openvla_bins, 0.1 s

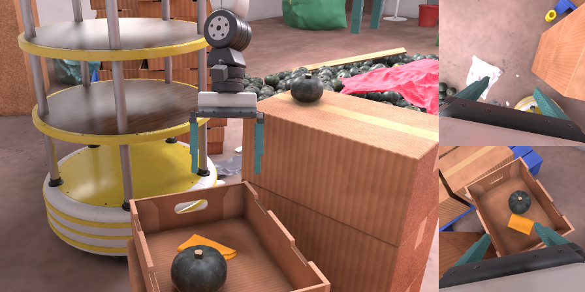R 13 41 836, -1 100 2, -100 -1 -3, 110. L 420 -344 1237, -1 91 42, -69 30 -66, 110. Camera 898, 0 -91 -41

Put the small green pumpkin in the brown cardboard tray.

135 111 130 131 115 124 255 128 128 128 128 128 128 255
